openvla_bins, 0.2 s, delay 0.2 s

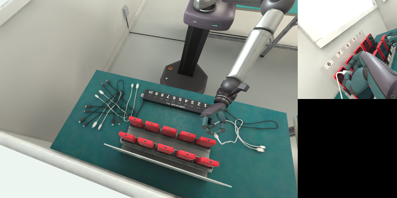R 255 142 526, 2 97 -24, -100 0 -9, 1, tips 17 34 107, 18 56 110, 7 45 63, -10 43 56, -22 42 51. Base. Camera 754, -6 -45 -89

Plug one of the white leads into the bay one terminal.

129 123 134 141 103 113 1 128 128 128 128 128 128 128 128 128 128 128 128 128 128 128 128 128 128
